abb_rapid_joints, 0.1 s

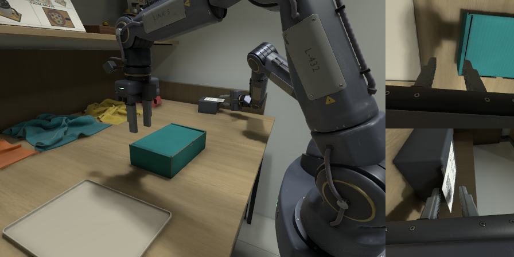R joints 7 59 -62 91 -28 -67 -44, 599 -569 79, 96 -24 -17, 16 -4 99, 30. L joints -27 37 -28 73 -4 75 5, 543 184 164, 0 0 -100, 1 -100 0, 44. Torso joints 451. Base. Camera 173 576 363, 44 -82 -36, -87 -49 4
T_ROB_R: MoveAbsJ [7.1,58.6,-61.8,91.2,-28.1,-66.6,-44.4], vmax, fine, tool0;
T_ROB_R: g_MoveTo 30.2;
T_ROB_L: MoveAbsJ [-27.0,36.5,-28.2,73.1,-3.8,74.9,5.3], vmax, fine, tool0;
T_ROB_L: g_MoveTo 43.7;
Set_torso [451.4];
Set_base [0.0,0.0,0.0];

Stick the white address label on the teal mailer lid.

T_ROB_R: MoveAbsJ [7.0,58.4,-61.9,91.2,-28.5,-66.4,-44.2], vmax, fine, tool0;
T_ROB_R: g_MoveTo 0.2;
Set_base [0.0,-0.2,0.0];
